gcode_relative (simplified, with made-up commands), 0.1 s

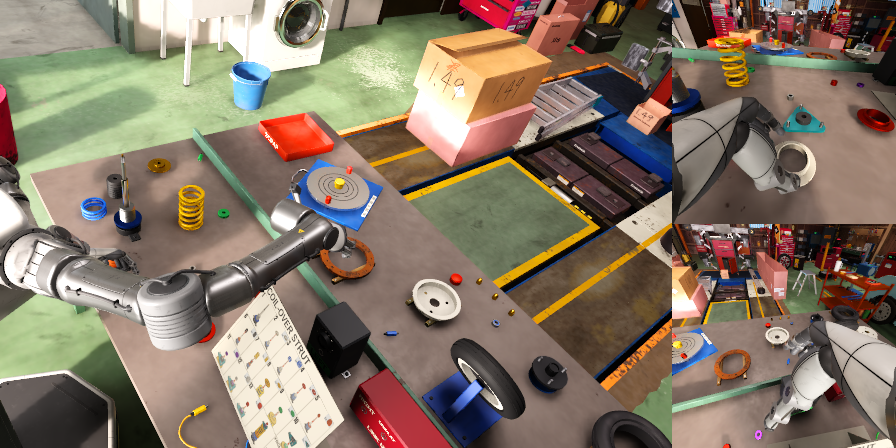R 527 -631 1238, 40 29 -87, 52 -85 -4, 104, tips 9 -10 133, 25 112 135, 7 113 135, -11 113 131. L 360 -120 845, -8 -60 -80, -99 11 2, 46, tips 12 -8 134, 16 -93 136, 7 -47 81, -11 -43 71. Base. Camera -357 -916 2171, 70 21 -68, 46 -86 21

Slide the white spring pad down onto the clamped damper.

T1 G91 G1 X0.2 Y-0.3 Z-0.3
T2 G91 G1 X-0.3 Y-3.7 Z-6.7 A0.0 B0.0 C0.0 S45.6
